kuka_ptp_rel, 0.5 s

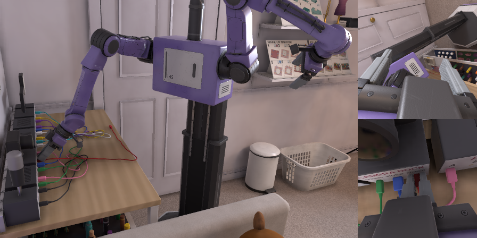R joints 108 -7 -13 95 -149 -27 -162, 585 -362 51, 58 -33 -74, -50 -87 0, 12. L joints 157 -6 -90 124 30 -119 63, 35 438 455, -48 -56 -67, 69 24 -69, 94. Torso joints 837. Base. Camera 1176 722 675, -77 -53 -36, -59 81 5

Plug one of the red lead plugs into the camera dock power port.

R: PTP_REL {A1 0.06, A2 0.10, A3 0.01, A4 -0.13, A5 -0.15, A6 0.31, A7 -0.14}
R: GRIP(24.7)
L: PTP_REL {A1 -0.07, A2 -0.09, A3 0.07, A4 0.05, A5 0.11, A6 -0.05, A7 0.07}
